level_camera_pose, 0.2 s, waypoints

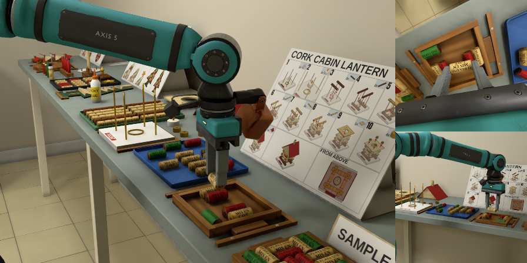R 36 355 827, 0 100 1, -31 -1 95, 43. Camera 431, 0 31 95, 100 0 0
R509589457500600501469499595043

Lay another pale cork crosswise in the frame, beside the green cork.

R511592443500600500455500589039
